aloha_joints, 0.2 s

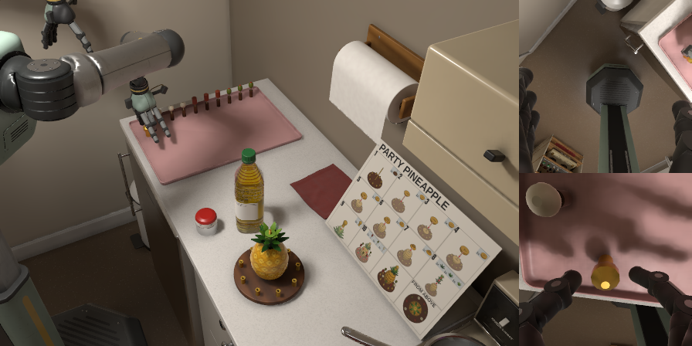R joints 82 20 -108 77 -68 -4 -93, 566 -117 47, 1 0 -100, -49 -87 -1, 45, tips 0 -32 145, 23 102 130, 0 30 147, -23 101 131. L joints 123 19 -124 93 -67 30 -110, 570 125 308, 0 0 -100, 0 -100 0, 126, tips 0 76 145, 23 -74 147, 0 -74 147, -23 -74 147. Torso joints 920. Base. Camera -616 -944 1113, 69 24 -68, 33 -94 0
[2.145, 0.336, -2.166, 1.615, -1.162, 0.518, -1.918, 1.00, 0.000, 0.076, 0.145, 0.023, -0.074, 0.147, 0.000, -0.074, 0.147, -0.023, -0.074, 0.147, 1.425, 0.351, -1.880, 1.351, -1.182, -0.070, -1.617, 0.36, 0.000, -0.032, 0.145, 0.023, 0.102, 0.130, 0.000, 0.030, 0.147, -0.023, 0.101, 0.131, 0.920, 0.000, 0.000, 0.000]

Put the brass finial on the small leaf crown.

[2.145, 0.336, -2.166, 1.615, -1.162, 0.518, -1.918, 1.00, 0.000, 0.076, 0.145, 0.023, -0.074, 0.147, 0.000, -0.074, 0.147, -0.023, -0.074, 0.147, 1.418, 0.348, -1.883, 1.345, -1.174, -0.075, -1.620, 0.36, 0.000, -0.033, 0.145, 0.023, 0.103, 0.130, 0.000, 0.031, 0.147, -0.023, 0.103, 0.128, 0.920, 0.000, 0.000, 0.000]
